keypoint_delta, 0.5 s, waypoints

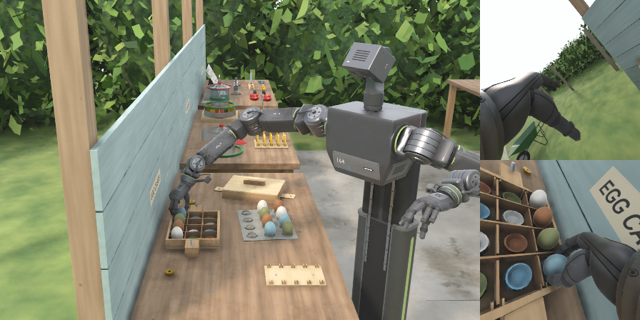R -230 832 1833, 0 100 0, -68 0 -73, 36, tips 13 14 105, 20 63 105, 5 63 106, -8 36 47, -18 35 43. L 434 560 1139, -47 82 -33, 67 57 48, 81, tips 13 11 103, 20 -89 104, 5 -90 105, -8 -34 56, -18 -32 50. Base. Camera 882, 0 32 95, 100 0 0

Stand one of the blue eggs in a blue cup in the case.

R510449488507500513495500488t500493500i500508500m500508500r500499502l500499502 L500500500t500500500i500500500m500500500r500500500l501500500 B500500500
